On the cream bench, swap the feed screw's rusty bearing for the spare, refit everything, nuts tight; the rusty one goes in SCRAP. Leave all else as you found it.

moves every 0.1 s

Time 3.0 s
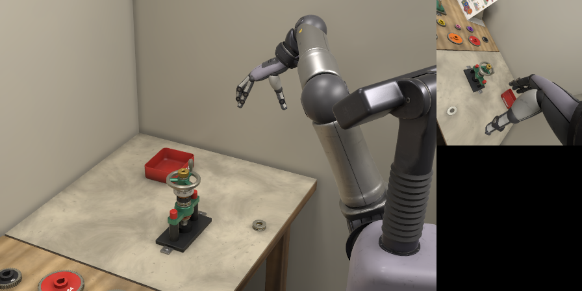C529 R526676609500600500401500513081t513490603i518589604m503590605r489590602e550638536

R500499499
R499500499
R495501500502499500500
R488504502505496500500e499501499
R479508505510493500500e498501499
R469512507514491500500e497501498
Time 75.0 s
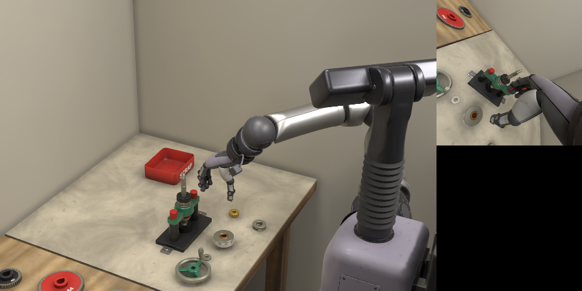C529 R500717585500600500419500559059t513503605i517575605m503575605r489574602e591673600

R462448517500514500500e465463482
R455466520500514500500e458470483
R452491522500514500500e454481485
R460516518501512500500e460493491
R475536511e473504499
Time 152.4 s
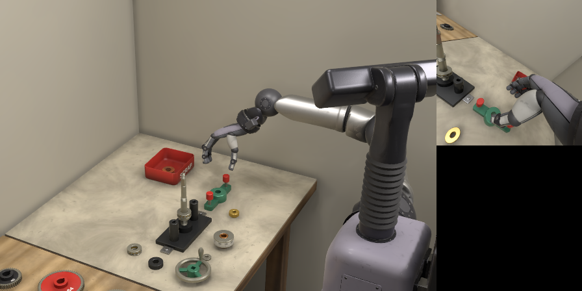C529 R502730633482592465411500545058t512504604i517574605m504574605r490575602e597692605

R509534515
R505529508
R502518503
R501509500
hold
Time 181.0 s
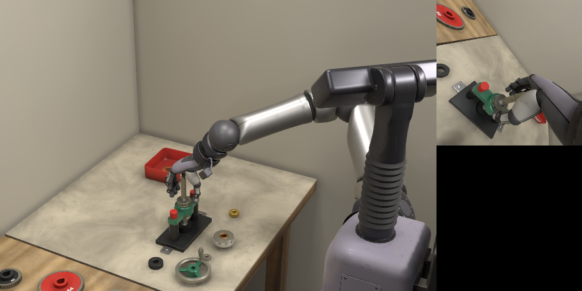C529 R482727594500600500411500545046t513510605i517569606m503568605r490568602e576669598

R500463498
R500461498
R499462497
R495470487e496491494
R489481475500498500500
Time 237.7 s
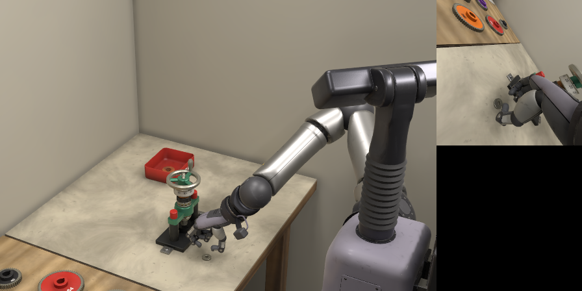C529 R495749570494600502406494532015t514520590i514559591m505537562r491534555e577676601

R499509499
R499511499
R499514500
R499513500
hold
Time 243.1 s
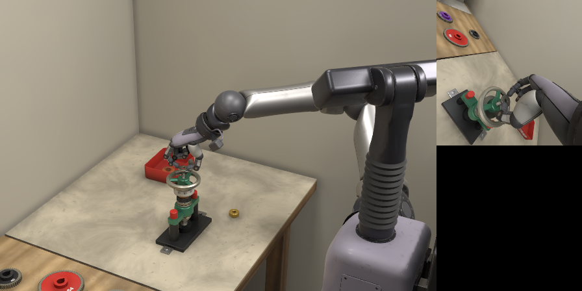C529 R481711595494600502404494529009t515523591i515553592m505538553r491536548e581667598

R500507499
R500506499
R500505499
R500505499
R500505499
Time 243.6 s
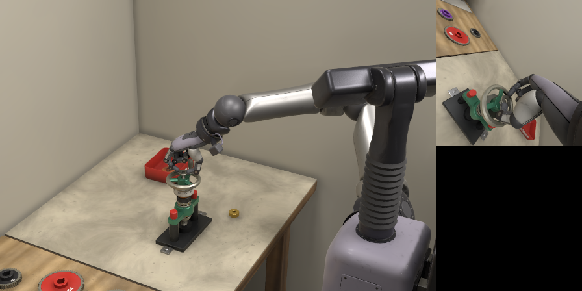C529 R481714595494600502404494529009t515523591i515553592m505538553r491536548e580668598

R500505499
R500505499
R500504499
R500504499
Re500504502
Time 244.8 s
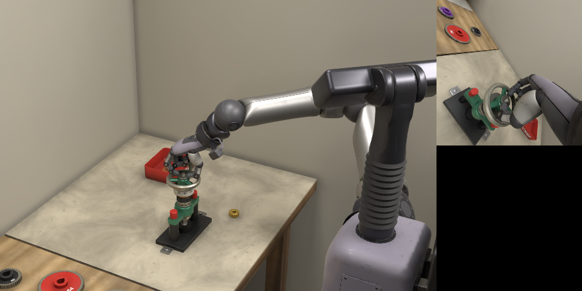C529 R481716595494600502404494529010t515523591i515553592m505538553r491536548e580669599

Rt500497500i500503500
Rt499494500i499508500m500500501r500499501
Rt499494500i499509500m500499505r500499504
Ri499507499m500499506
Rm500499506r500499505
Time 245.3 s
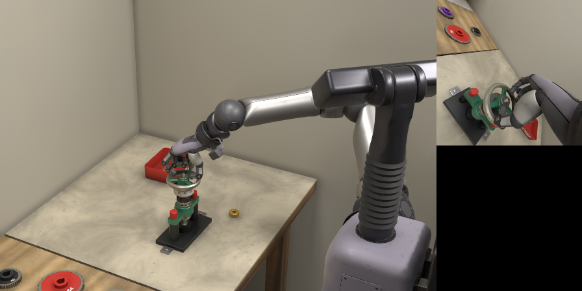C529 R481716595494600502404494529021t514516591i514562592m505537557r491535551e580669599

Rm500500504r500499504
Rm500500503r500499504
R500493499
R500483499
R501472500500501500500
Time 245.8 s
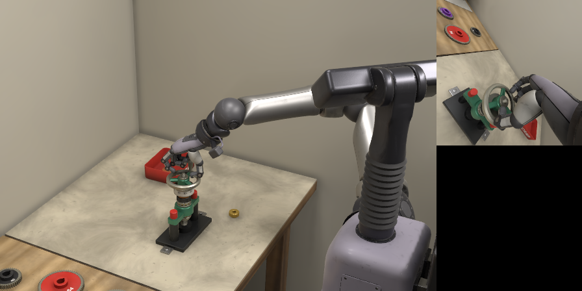C529 R481714595494600502404494529022t514515591i514563591m505536562r491534555e580669598

R505466501500502500500
R515472507500505500500
R531484517500508499500
R543500525499511498500e538520509
R550515528499513498500e542533512
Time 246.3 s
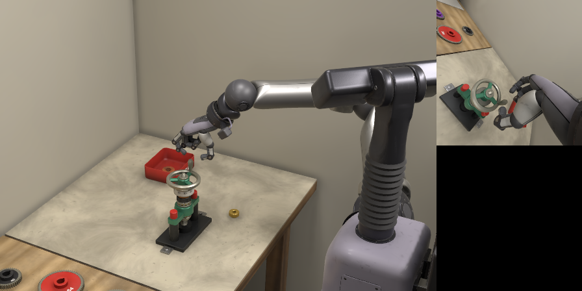C529 R489705600495600502407495536022t514515591i514563591m505536562r491534556e588669598

R549528527499513498500e540545514
R544538525499514498500e536550512
R537545521499514498500
R529549516499513498500
R521549511499512498500
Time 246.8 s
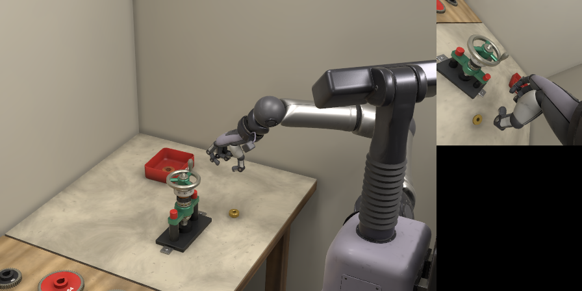C529 R507721610497600501416498554022t514515591i514563591m505536562r491534556e603688603

R514546507500510498500
R509541504500509498500
R505534502500507499500
R502525500500505499500
R501514500
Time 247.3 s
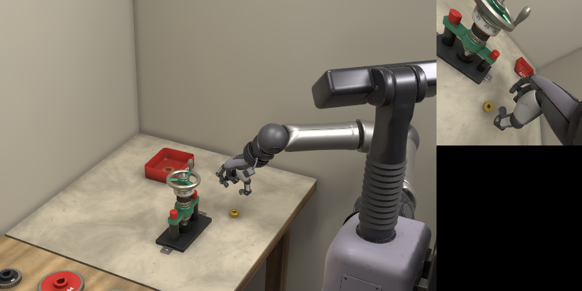C529 R512737613500600500423500564022t514515591i514563591m505536562r491534556e605695603

R500506499
hold
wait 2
Ri499501502m500500501
Rt500497506i499506508m500501510r500499504
Rt501487512i501516513m499508527r500501521
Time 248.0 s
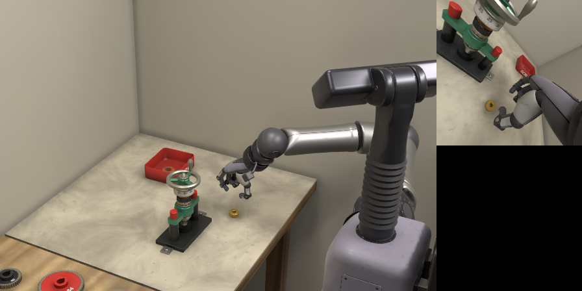C529 R512739613500600500424500565023t514515592i513565594m505536564r491534556e605695603

Rt501479512i503521511m498532540r498523542
Rt499478506i504516505m498550532r498546542
Rm499540517r497554525
Rt498493499i502505499m500524502r500534507
Rm500511500r500518499
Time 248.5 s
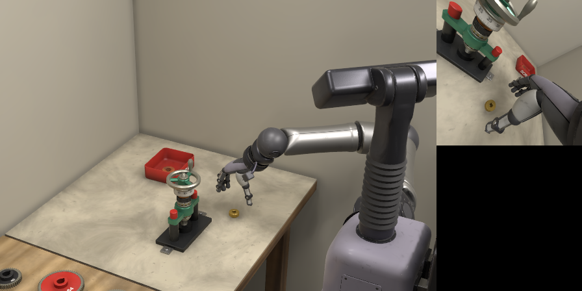C529 R512739613500600500424500565081t513490603i517587605m503583605r489583603e605695603

Rr501507499
Rm500504500
hold
R500501499t500513501i500491501m500492499r500492500
R500504499t500517501i500488501m500488500r500488500
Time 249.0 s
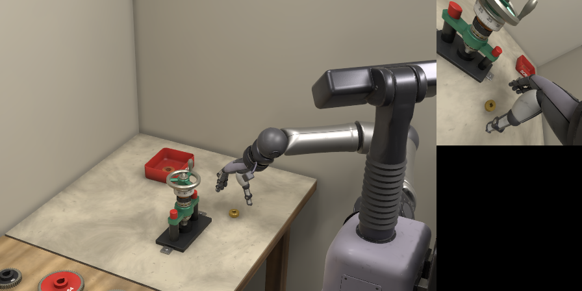C529 R512739613500600500424500565077t513496604i517584605m503585605r490585603e605695603

R500508499t500515501i500486501m500488500
R499510498t500513500i500488500m500487500r500489500
R499510498t500506500i500488500m500488500r500489500
R499510498t500506500i500496500m500493500r500489500
R500510499i500495500m500495500r500496500
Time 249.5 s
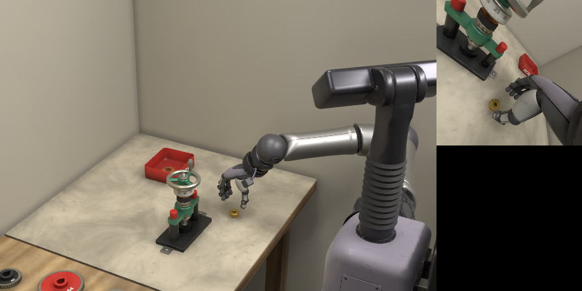C529 R512743612500600500424500565045t513511604i517569605m503569605r490568603e605696603

R500510499t500503500i500499500m501500500r500497500
R500511499t500507500i500496500m500499500
R500512499t500501500i500499500
R499513499t500504500i500496500m500497500
R500515499t500498500i501500500m500498500
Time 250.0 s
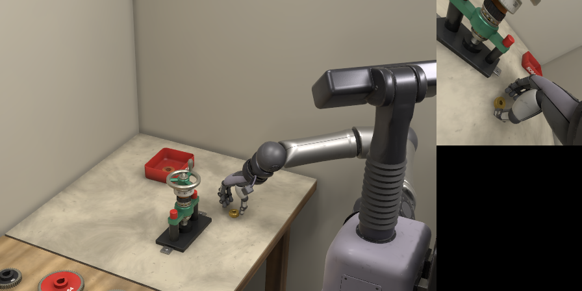C529 R512749612500600500424500565037t513515604i517565605m503566605r490567603e605696604

R500513499t500498500
Ri500501500
hold
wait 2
Rt500508500i500491500m500492500r500491500
Rt500512500i500488500m500488500r500488500
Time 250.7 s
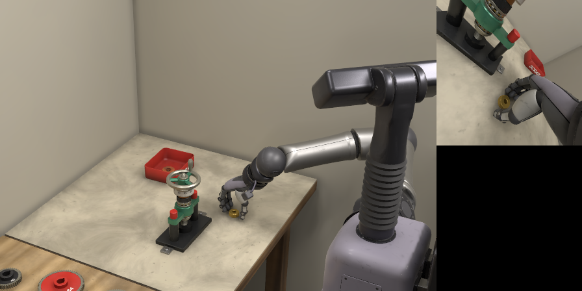C529 R512751612500600500424500565037t513514605i518564606m503564605r490565603e604696604

Rt500512500i500488500m500488500r500487500
Rt500502500i500498500m500499500r500494499
Rt501506498i500496498m500500499r500496499
Rt501512496i500494497m500499498
Rt501514496i500492498m500497499
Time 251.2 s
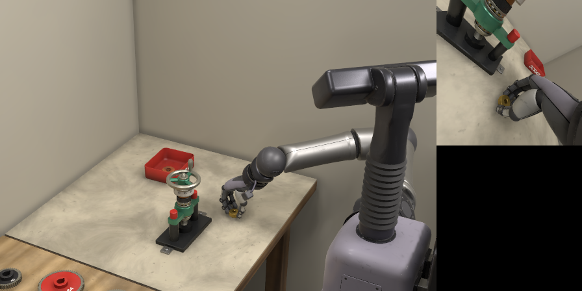C529 R512751612500600500424500565021t513523604i518556605m503557605r490553602e604696604

Rm500496499r500498500
Rt501511497i499491498
Rt501511497m500495499
Rt501512497
hold
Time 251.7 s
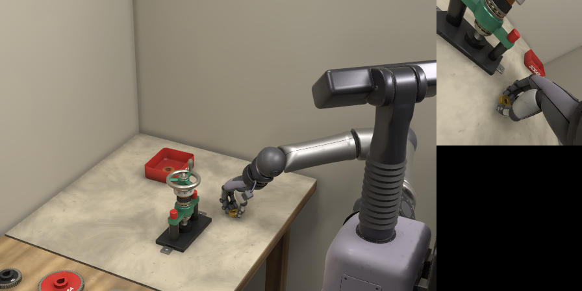C529 R512751612500600500424500565019t513524604i518556605m503556605r490551602e604696604

R499495499
R499486499
R499476499500499500500
R499468499500497500500
R499459498500494500500
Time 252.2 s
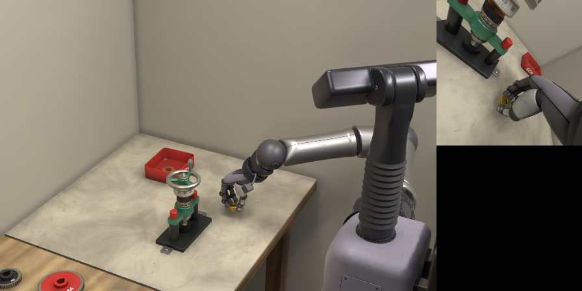C529 R511745612500600500423500564019t513524604i518556605m503556605r490551602e605696603

R498449498500490500500
R495440496500487500500
R492434495500485500500
R487432491500484500500e487473499
R483433488500484500500e482468498
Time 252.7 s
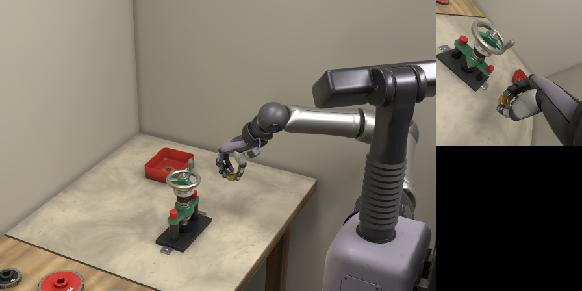C529 R509721611500600500413500549019t513524604i518556605m503556605r490551602e604690603

R475437483500484500500e475462496
R467443479500484500500e469457493
R459455474500484500500e462459491
R453471470500485500500e458465490
R453489470500486500500e460473490
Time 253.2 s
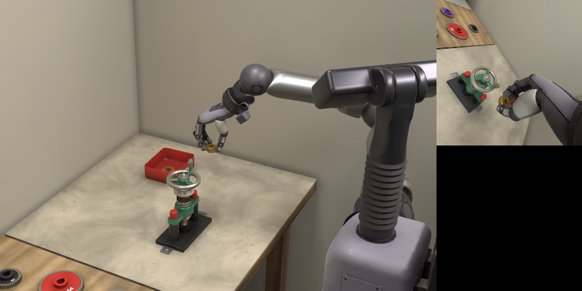C529 R495699603500600500404500528019t513524604i518556605m503556605r490551602e590673600

R458505473500488500500e465482492
R467516479500490501500
R478522486500491501500
R487520492
R494512495500496500500
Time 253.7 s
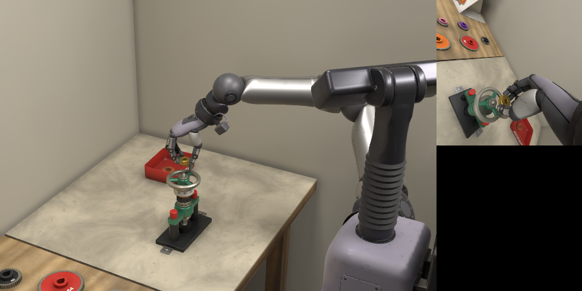C529 R482705595500600500401500513019t513524604i518556605m503556605r490551602e579669598

hold
hold
hold
hold
R501504499
R501509499
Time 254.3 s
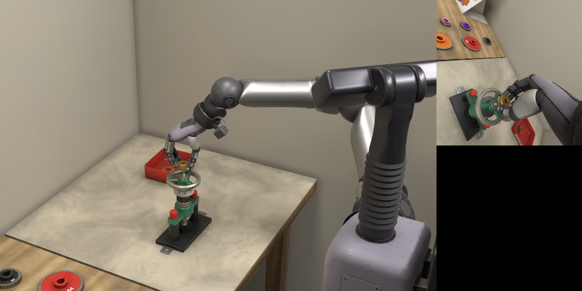C529 R481706594500600500401500512019t513524604i518556605m503556605r490551602e579669598

R501512499
R500511499
R500507499m501495498
hold
hold
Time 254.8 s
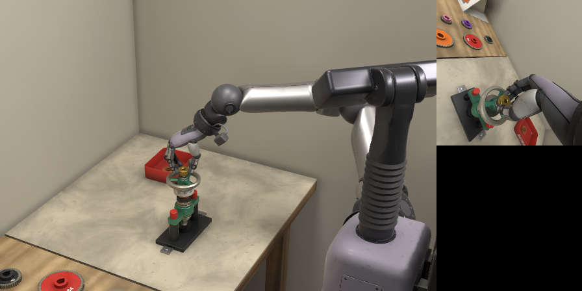C529 R482710594500600500401500512021t513522605i518556606m503556605r490551602e579671599

Rt500509498i500493498m500497499
Rt500503500i500498500m500499500
Rt500499500i500501500m500501500r500501500
Rt500498500i500502500m500502500r500503500
R500501499t500497500i500504500m500504500r500504500
Rt500496500i500504500m500504500r500505500
Rt500489500i500512500m500512500r500515500
Rt500483500i500516500m500516500r500520501
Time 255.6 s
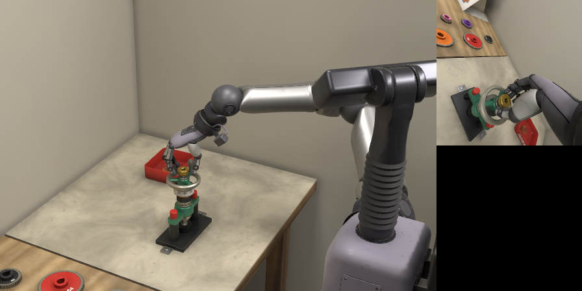C529 R482711594500600500401500512037t513515605i518565606m503565605r490561602e579671599

hold
Rm500508500r500511500
hold
hold
R501499497
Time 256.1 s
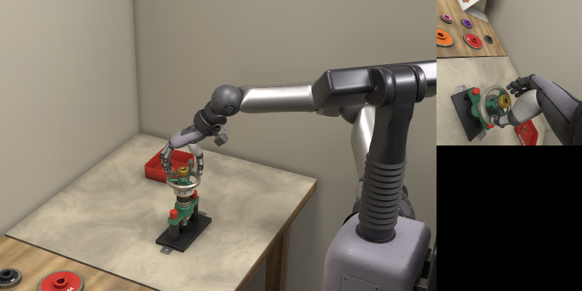C529 R482711594500600500401500512060t513503605i518575606m503576605r490576602e579671599

R506500487
R512500476
R516501468
R518501469
R519501492
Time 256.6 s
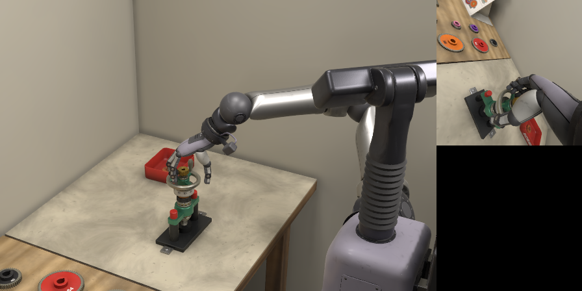C529 R487711585500600500401500512060t513503605i518575606m503576605r490577602e583669599

R518500520e519516508
R511500542
R502500550r497493500
R490500528m498496500r496487501
R481500495m498490500
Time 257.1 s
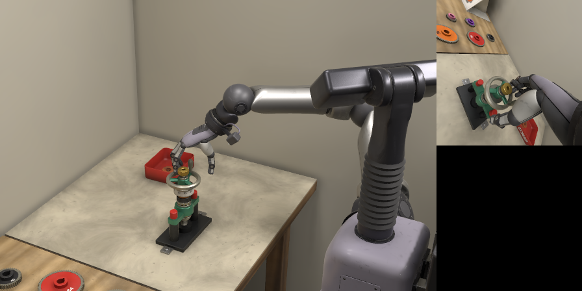C529 R488711597500600500401500511063t513503605i519580605m504577605r490575602e586674601

R488499463i497492501m499497500r499499500
R503499451r500501500
R516499477i499499500
R521499512i500501500e521514506
R514500540e516519508
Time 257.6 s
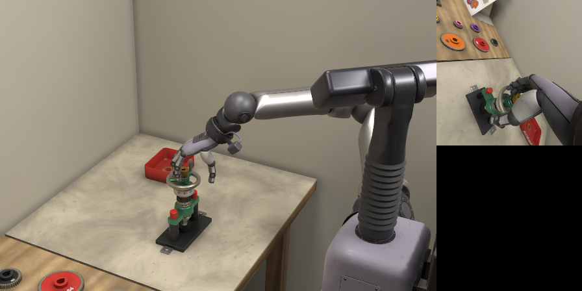C529 R489711588500600500401500511060t513503605i517575606m504576605r492587600e585671599

R503500548r499491501
R490500528m498496500r498486502
R481500495i498496500m498490500r499494501
R489499464i498492500m499497500r499500500
R503499452i499496500
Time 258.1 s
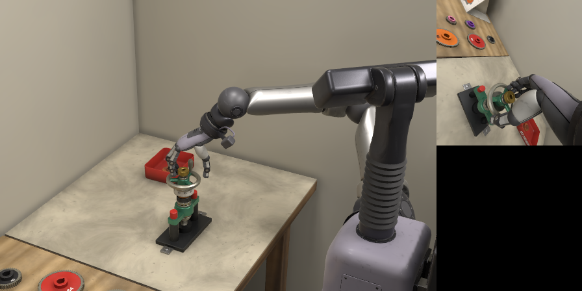C529 R485711590500600500401500512060t513503605i518575605m503575605r489575602e582671599

R516499477i500499500
R520499512i500501500m500501500e520514507
R513499540
R504500548r498491501
R490500527m498495500r498486502
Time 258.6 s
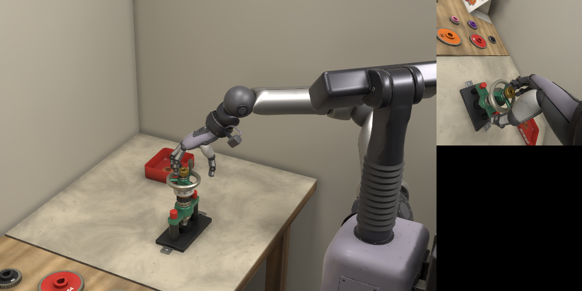C529 R488711595500600500401500510066t513503605i520582604m504581605r490577602e586673600

R482500494m498490501r500495501
R489499463i498492501m500497500r500499500
R503499452r500502500
R516499477i500499500
R520499512i500501500m500501500e520514507
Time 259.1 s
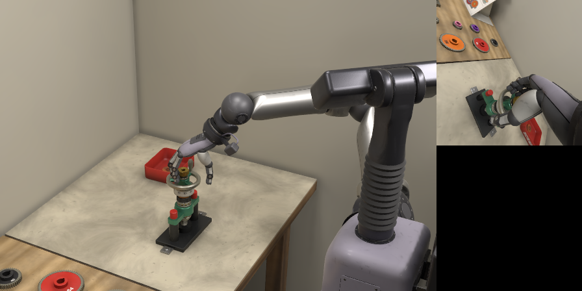C529 R488711586500600500401500511059t513503605i517574605m504575605r490581602e584669599

R513500540
R503500549r498491500
R490500527m498495500r497487501
R482500495m498490500r499495500
R489499463i498493501m499497500r499500500
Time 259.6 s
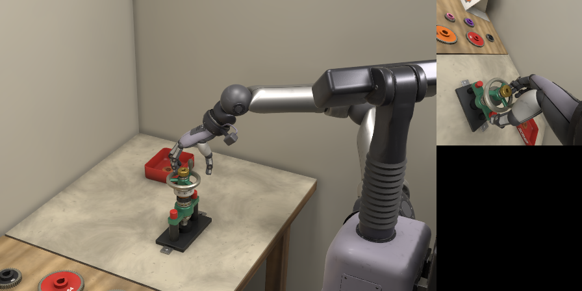C529 R486711595500600500401500512061t513503605i518577605m504575605r489574602e584672600

R503499452i499496500
R516499477i500499500
R520500512m500501500r501500500e520514507
R513500540
R504500548r499491501
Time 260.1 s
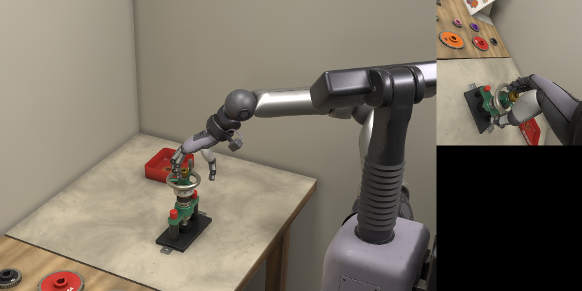C529 R489711591500600500401500510064t513503605i518575605m507584605r491583601e586672600

R490500527m498495500r498486502
R480500498m498490500r499495501
R479500483i498492501m499496500r499500500
R485499483m499499500
Ri500499500m500501500
